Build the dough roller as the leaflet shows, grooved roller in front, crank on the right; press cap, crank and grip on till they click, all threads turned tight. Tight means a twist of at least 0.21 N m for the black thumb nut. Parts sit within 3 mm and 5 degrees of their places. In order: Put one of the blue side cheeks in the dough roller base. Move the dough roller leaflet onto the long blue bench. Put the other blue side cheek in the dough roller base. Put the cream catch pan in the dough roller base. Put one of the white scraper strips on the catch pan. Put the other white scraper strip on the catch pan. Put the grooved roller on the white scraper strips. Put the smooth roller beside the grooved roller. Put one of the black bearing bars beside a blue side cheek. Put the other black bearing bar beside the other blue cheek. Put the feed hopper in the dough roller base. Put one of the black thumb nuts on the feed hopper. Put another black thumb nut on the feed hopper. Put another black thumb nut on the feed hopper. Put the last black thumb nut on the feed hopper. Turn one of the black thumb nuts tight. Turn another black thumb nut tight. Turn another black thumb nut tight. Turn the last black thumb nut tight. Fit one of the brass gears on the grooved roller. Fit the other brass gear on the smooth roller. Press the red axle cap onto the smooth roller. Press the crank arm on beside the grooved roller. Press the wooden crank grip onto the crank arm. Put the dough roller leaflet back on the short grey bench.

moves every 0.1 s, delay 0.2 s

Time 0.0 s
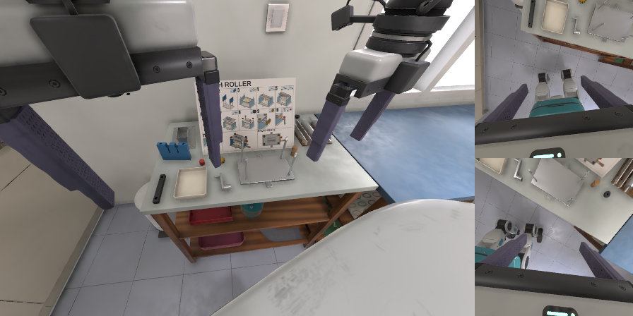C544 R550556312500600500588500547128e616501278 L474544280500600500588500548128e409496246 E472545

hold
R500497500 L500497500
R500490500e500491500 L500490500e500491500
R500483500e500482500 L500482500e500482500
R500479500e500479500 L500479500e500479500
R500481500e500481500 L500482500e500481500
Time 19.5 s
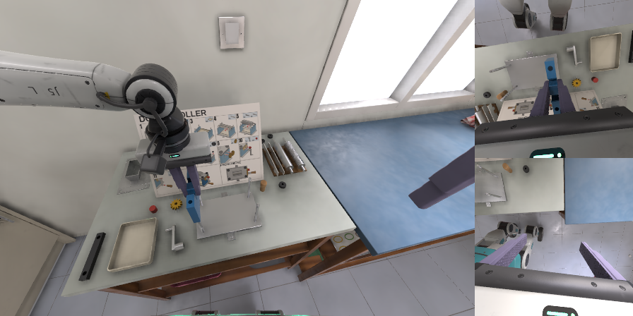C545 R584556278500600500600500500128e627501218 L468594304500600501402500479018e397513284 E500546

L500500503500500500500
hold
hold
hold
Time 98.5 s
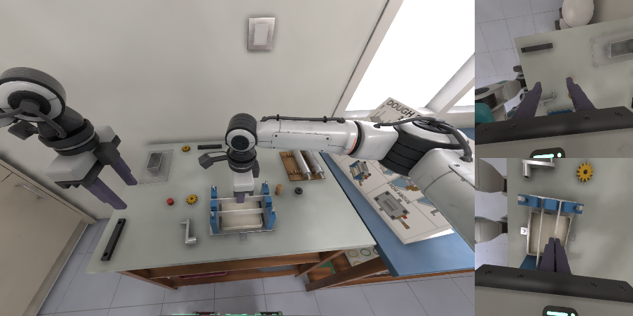C546 R499619312500600499491501600002e573547297 L425593301500600500492500600060e368525253 E500546

hold
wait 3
R500501500500500500511
hold
hold
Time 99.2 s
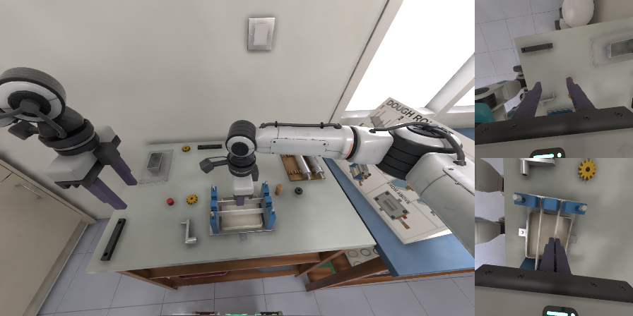C546 R499621312500600500491500600002e573548297 L425593301500600500492500600060e368525253 E500546

hold
hold
hold
R500496500
R500490500
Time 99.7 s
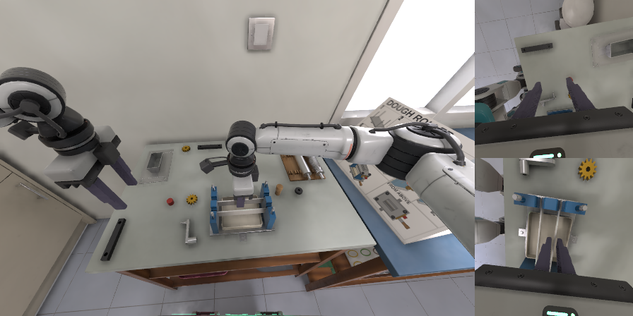C546 R499621312500600499491501600013e573548297 L425593301500600500492500600060e368525253 E500546

R500485500
R500484500
R500488500
R500495500
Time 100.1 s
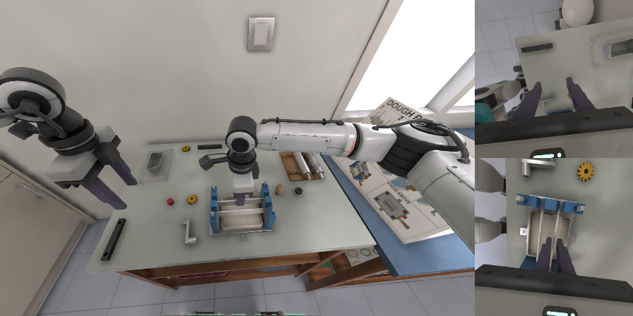C546 R499616312500600500491500600013e574546298 L425593301500600500492500600060e368525253 E500546

hold
hold
R503494502500501500500
R508487505500504499528
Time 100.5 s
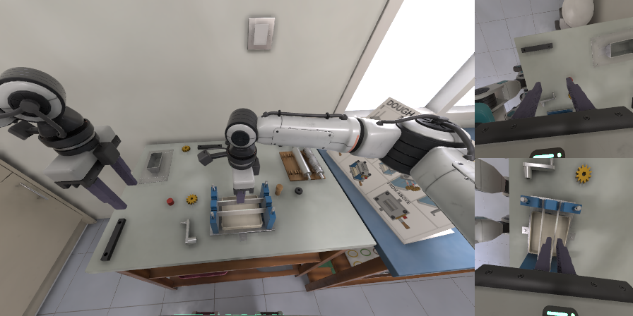C546 R499614312500600499491500600013e574545298 L425593301500600500492500600060e368525253 E500546

R517477512500511499500
R527469519500518499500
R537469525500523499500e524481494
R543473529500525499500
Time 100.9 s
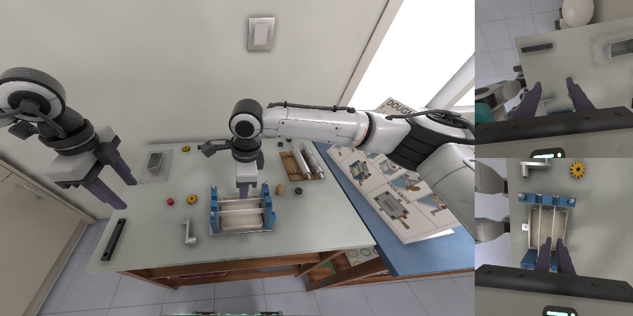C546 R505606316501600500503500600013e579540297 L425593301500600500492500600060e368525253 E500546

R547479532501526499500
R549485533501526498500
R550492534501526498500
R551496535501526498500
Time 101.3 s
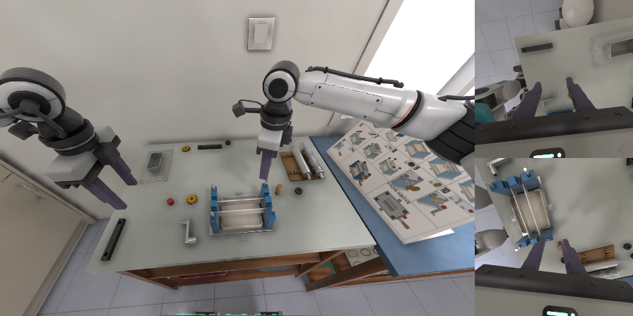C546 R525595329502600500541499591041e590535293 L425593301500600500492500600060e368525253 E500546

R551500535501525498500e511495494
R550504534501525498500
R549509534502526499500
R549514533502526499500
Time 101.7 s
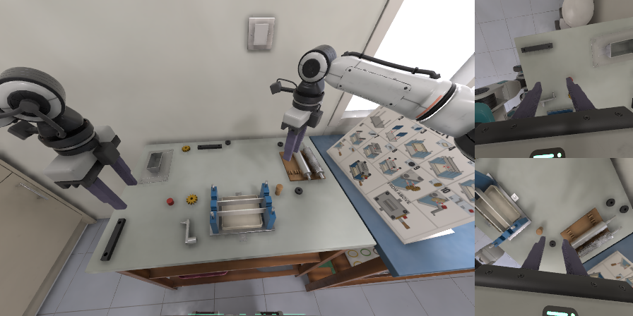C546 R547593345504600499573498568041e596533290 L425592301500600500492500600060e368525253 E500546

R548522532502526498500
R543529530502525498500
R536534525502522498500
R528536519502518498500
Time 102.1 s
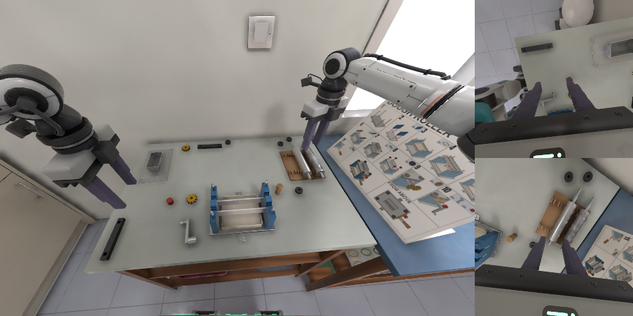C546 R569600359505600499594495533041e594537291 L425592301500600500492500600060e368525253 E500546

R517529512502512498500e489511505
R507519507502505499500e494505503
R501509503
R500504500
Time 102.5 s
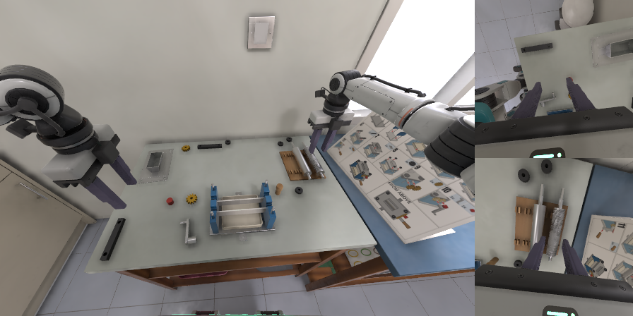C546 R579615366507600499599493509041e589543293 L425593301500600500492500600060e368525253 E500546

R500501500500500500500
hold
hold
hold
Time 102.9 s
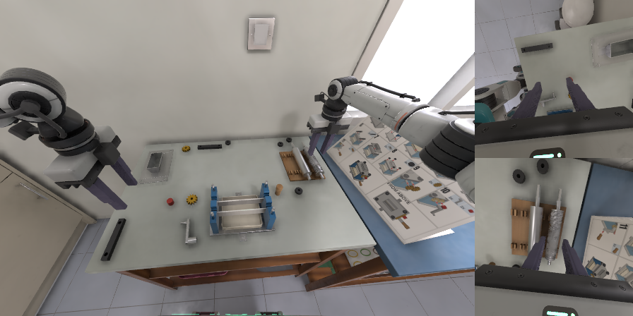C546 R580616367507600500599493509041e589543293 L425593301500600500492500600060e368525253 E500546

hold
R500507501
R501515501
R501524501501499500500
R501527500
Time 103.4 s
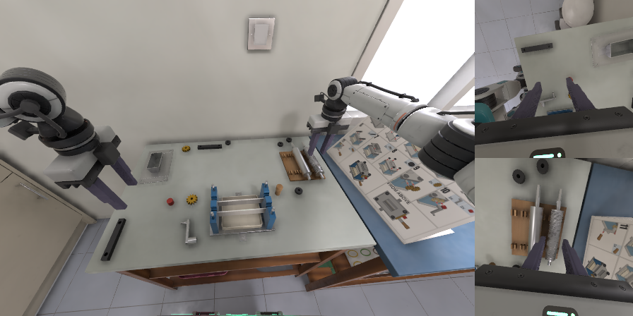C546 R580618367507600500599493509041e588545293 L425593301500600500492500600060e368525253 E500546

R501522500
R501513501
R501506500
hold
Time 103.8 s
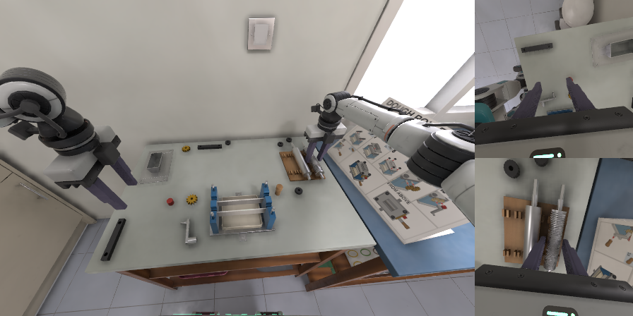C546 R580628367507600501599493510041e587549293 L425593301500600500492500600060e368525253 E500546

hold
hold
R500500500500500499460
hold
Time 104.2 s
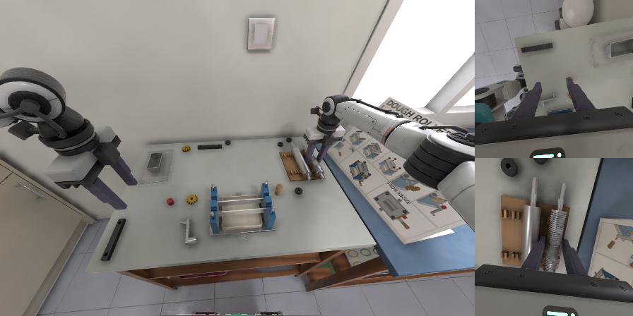C546 R580629367507600501599493510041e587550293 L425593301500600500492500600060e368525253 E500546

R500499500500500500500
hold
hold
hold
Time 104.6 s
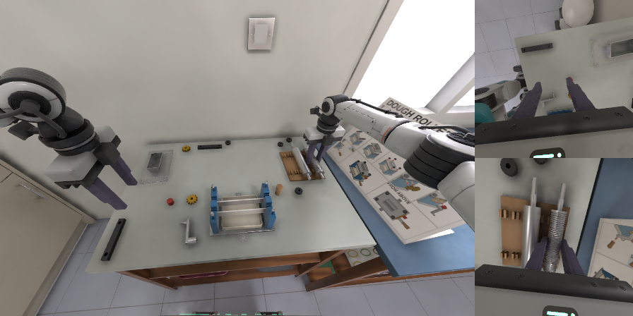C546 R580629367507600501599493510034e587550293 L425593301500600500492500600060e368525253 E500546

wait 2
R499493500
R499484500500501500500
R495468497500504500500
R490454492499508500500
R481449485497514501500e509475497
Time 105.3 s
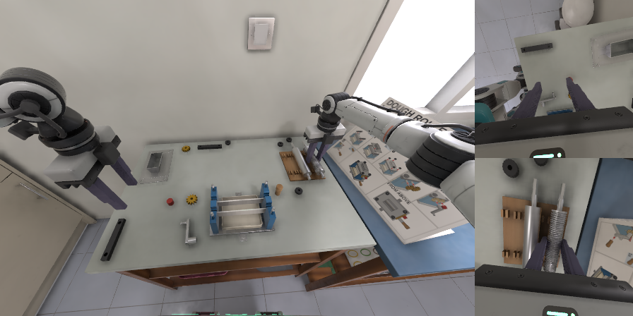C546 R580625366507600501599493508033e589547292 L425593301500600500492500600060e368525252 E500546

R473451478496520501500e506475499
R465459472496523500500
R460467468496525499500
R456475465495526499500
